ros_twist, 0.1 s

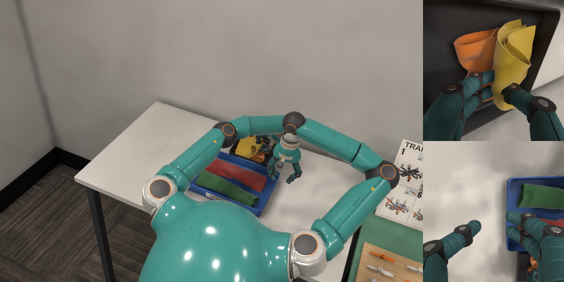R 397 -77 186, 0 0 -100, 1 100 0, 32, tips 0 -25 145, 12 24 147, -12 24 147. L 684 81 51, 21 51 -83, -1 85 52, 0, tips 0 11 147, 12 -4 148, -12 -4 147. Base. Camera -633 -229 1163, 71 29 -64, 41 -91 5

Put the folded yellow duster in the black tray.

right_twist: {linear: {x: 0.000, y: 0.000, z: 0.000}, angular: {x: 0.00, y: 0.00, z: 0.00}}
right_gripper: {position: 0.031}
right_thumb: {thumb_x: 0.000, thumb_y: 0.000, thumb_z: 0.000}
right_index: {index_x: 0.000, index_y: 0.000, index_z: 0.000}
right_middle: {middle_x: 0.000, middle_y: 0.000, middle_z: 0.000}
left_twist: {linear: {x: 0.004, y: -0.012, z: -0.003}, angular: {x: 0.00, y: 0.00, z: 0.00}}
left_gripper: {position: 0.000}
left_thumb: {thumb_x: 0.000, thumb_y: 0.000, thumb_z: 0.000}
left_index: {index_x: 0.000, index_y: 0.000, index_z: 0.000}
left_middle: {middle_x: 0.000, middle_y: 0.000, middle_z: 0.000}
cmd_vel: {linear: {x: 0.000, y: 0.000}, angular: {z: 0.00}}
